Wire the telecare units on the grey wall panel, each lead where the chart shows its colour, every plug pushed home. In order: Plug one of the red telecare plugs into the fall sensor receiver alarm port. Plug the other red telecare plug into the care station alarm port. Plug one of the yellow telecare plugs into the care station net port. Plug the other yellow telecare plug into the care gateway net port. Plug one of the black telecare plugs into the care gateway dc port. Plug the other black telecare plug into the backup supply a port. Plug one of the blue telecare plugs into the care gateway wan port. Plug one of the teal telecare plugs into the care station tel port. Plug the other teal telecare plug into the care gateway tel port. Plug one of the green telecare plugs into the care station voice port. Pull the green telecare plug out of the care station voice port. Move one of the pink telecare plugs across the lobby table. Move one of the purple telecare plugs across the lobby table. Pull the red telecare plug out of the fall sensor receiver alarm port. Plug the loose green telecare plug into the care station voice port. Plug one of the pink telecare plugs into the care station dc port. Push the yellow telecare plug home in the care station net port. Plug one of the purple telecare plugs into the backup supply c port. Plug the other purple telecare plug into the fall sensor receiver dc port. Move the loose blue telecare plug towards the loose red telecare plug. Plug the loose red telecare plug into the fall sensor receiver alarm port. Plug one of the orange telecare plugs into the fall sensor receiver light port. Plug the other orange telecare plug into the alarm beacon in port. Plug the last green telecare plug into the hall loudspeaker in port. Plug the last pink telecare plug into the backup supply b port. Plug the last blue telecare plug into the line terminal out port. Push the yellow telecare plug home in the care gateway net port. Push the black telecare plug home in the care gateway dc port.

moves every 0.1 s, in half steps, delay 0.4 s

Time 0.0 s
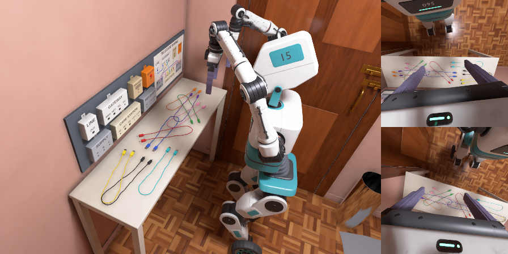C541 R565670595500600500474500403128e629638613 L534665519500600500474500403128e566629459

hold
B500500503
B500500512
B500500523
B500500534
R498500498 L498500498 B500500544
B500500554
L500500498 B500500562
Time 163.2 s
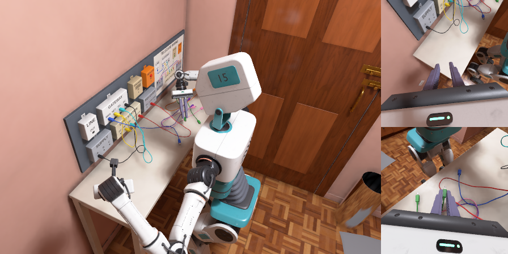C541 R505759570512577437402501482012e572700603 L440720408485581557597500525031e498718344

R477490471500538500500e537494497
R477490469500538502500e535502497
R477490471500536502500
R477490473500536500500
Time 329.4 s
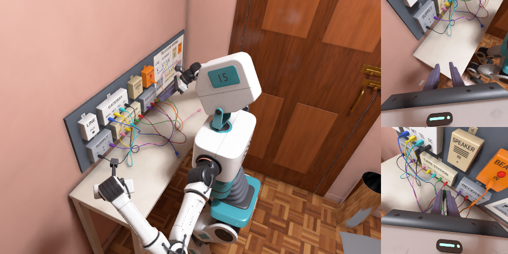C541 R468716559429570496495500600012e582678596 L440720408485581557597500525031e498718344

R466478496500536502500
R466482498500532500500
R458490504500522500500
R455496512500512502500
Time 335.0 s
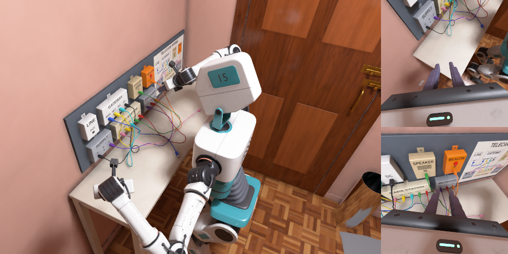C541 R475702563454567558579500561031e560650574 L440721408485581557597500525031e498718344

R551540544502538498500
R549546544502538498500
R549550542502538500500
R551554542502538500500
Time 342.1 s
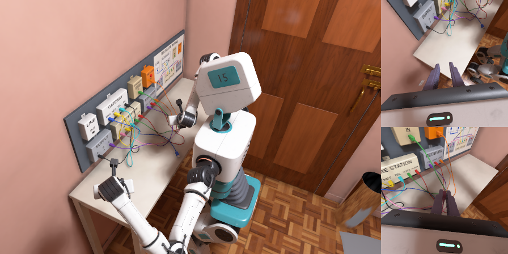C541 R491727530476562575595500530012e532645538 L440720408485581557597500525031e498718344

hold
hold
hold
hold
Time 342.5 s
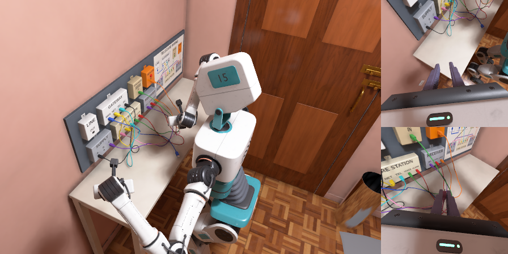C541 R491728530476561575595500531012e531645537 L440720408485581557597500525031e498718344

hold
hold
hold
hold
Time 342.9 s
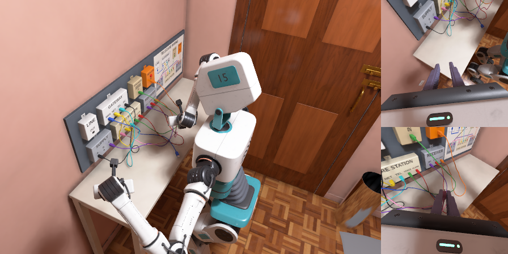C541 R491728530476561575595500531012e531645537 L440720408485581557597500525031e498718344

hold
hold
hold
B500500506
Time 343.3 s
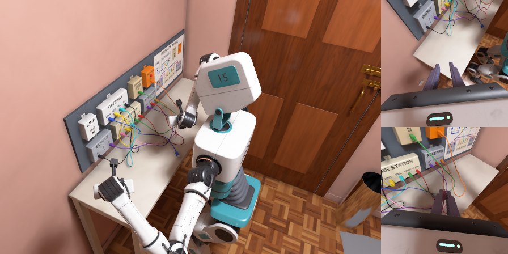C541 R491728530476561575595500531012e531645537 L440720408485581557597500525031e498718344

B500500519
L500500498 B500500535
R498498498 B500500549
L502500498 B500500560
R500500498500498500500 L502500498 B500500566
B500500567
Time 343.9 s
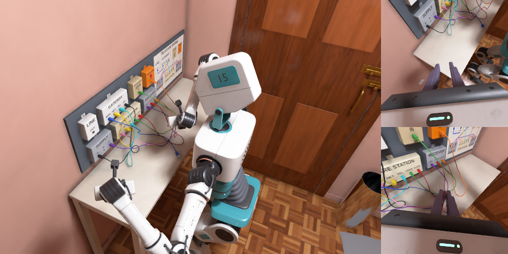C541 R488728527473561574594500534012e527645536 L443720404483581556596500529031e505718341

B500500563
B500500554
B500500542
B500500527
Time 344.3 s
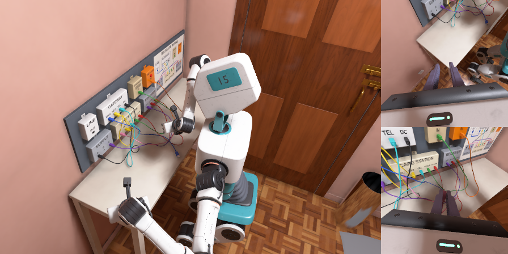C541 R478728512459561568585500552012e515645528 L457720382473581552589500546031e530718332

R500500502 L498500502 B500500511
hold
hold
hold
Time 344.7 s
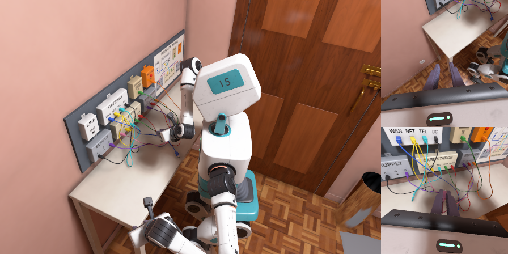C541 R472727499449561560577500564012e507645521 L471720367465581547581500559031e549718329

R500500500500502500500
hold
hold
hold
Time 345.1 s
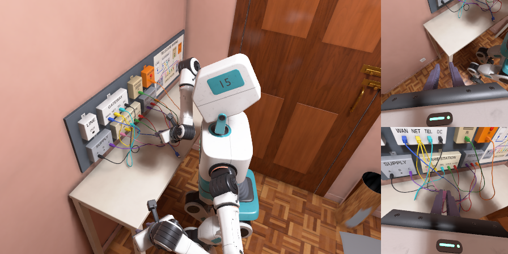C541 R471727499449561560576500565012e507645521 L471720367465581547580500560031e549718329

hold
R490502488500496500500
R477504473500490500500
R460506456500482500500
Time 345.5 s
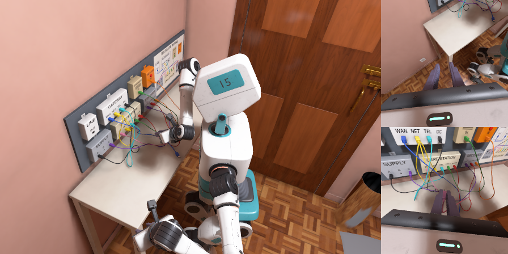C541 R471728499449561560576500564012e506645521 L471720367465581547580500560031e549718329

R444508441500474500500
R438508431500470500500
R436508429500470500500
R433510434498472502500
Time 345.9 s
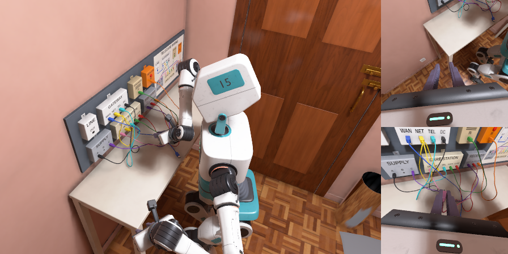C541 R468728495446561558573500568012e505647519 L471720367465581547580500560031e549718329

R431514444498474502500
R427522468500478500500
R422530491500484502500
R419536509498488502500
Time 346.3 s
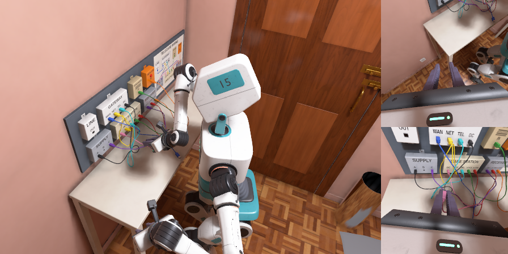C541 R456730482437562547559499580012e501650515 L471720367465581547580500560031e549718329

R419540519498492500500
R420540524498494500500e475528516
R423536522500494502500
R431530521
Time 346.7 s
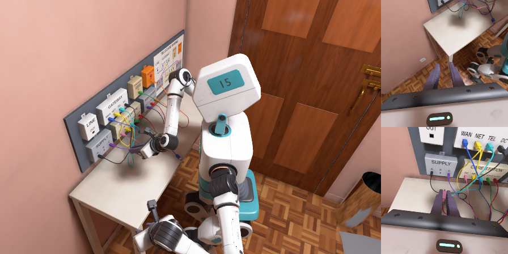C541 R440734474430561537546499589012e496655514 L471720367465581547580500560031e549718329

R443524524
R458516518
R475508512
R489504506
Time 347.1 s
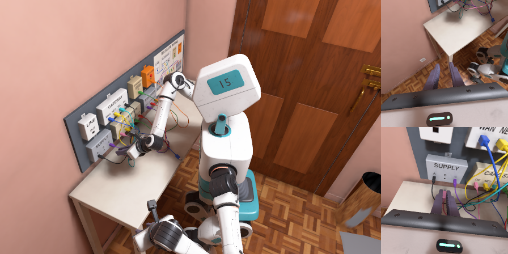C541 R420744479428561533541500591012e488664518 L471720367465581547580500560031e549718329

hold
hold
hold
hold
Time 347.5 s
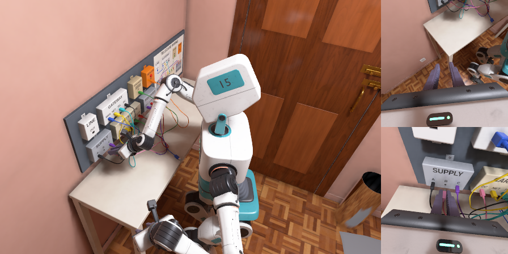C541 R412747482428561533541500591012e486666519 L471720367465581547580500560031e549718329

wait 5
R491500504
R482498509
R482498507498498498500
R487500504
R491500504500500500500
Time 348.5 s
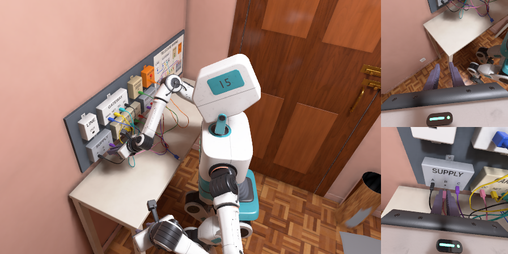C541 R412747483428561533541500591012e486667520 L471720367465581547580500560031e549718329

R491500504
R489500504
R491500504
hold
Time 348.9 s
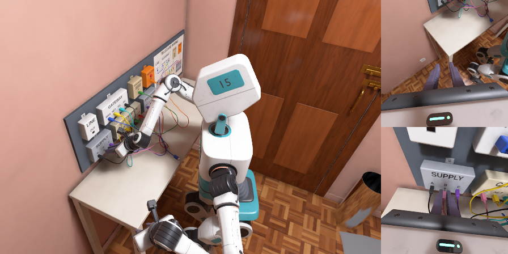C541 R409747484428562532541500591012e486667521 L471720367465581547580500560031e549718329

R493500503
hold
hold
R491500502
